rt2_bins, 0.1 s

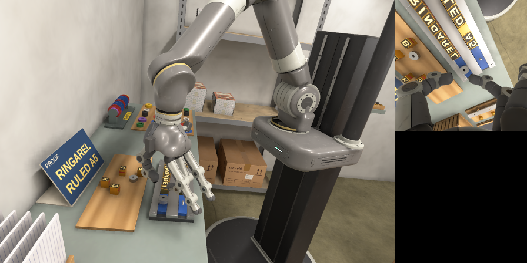R 556 124 72, 0 0 -100, -55 84 0, 32, tips 0 -29 158, 30 124 157, 0 26 160, -30 125 157. Base. Camera 726 636 463, -40 -83 -39, -91 38 13

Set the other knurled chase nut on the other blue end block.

0 130 123 128 128 128 89 201 128 128 128 128 128 128 128 128 128 128 128 128 128 128 128
